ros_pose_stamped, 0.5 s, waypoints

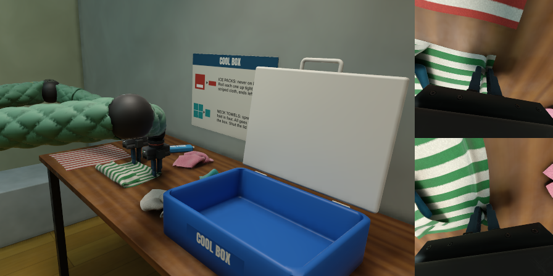R 750 -365 14, 1 0 -100, 99 -15 1, 14. L 778 -188 14, 1 0 -100, 99 -16 1, 14. Camera -76 -1317 525, 74 61 -27, 64 -77 3
right_pose: {position: {x: 0.7499, y: -0.3646, z: 0.0135}, orientation: {x: 0.759, y: 0.651, z: 0.004, w: 0.004}}
right_gripper: {position: 0.0139}
left_pose: {position: {x: 0.7784, y: -0.1876, z: 0.0136}, orientation: {x: 0.762, y: 0.648, z: 0.002, w: 0.004}}
left_gripper: {position: 0.0138}

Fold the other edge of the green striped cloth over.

right_pose: {position: {x: 0.7427, y: -0.3637, z: 0.0107}, orientation: {x: 0.759, y: 0.651, z: 0.004, w: 0.001}}
right_gripper: {position: 0.0066}
left_pose: {position: {x: 0.7714, y: -0.1856, z: 0.0099}, orientation: {x: 0.762, y: 0.648, z: 0.001, w: 0.002}}
left_gripper: {position: 0.0061}
